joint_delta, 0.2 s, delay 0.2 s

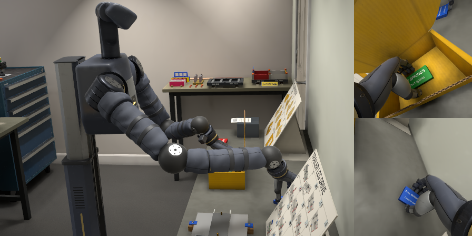R joints 51 31 -50 58 75 -55 -37, 668 -224 15, 0 0 -100, 69 72 0, 42, tips 16 16 124, 21 74 125, 4 74 125, -12 73 122, -27 71 109. L joints 23 14 -52 109 -1 -88 51, 474 23 18, 0 0 -100, -100 5 0, 60, tips 15 -9 125, 21 -84 125, 4 -84 126, -13 -84 122, -27 -86 110. Torso joints 713. Base. Camera 447 -1646 736, -9 96 -28, 100 8 -6

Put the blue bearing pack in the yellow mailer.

R493550501609484472574485t500513498i500491499m500495499r500498499l500499500 L513501499518510475501501t500500500m500500500r500500500l500500500 B500500500
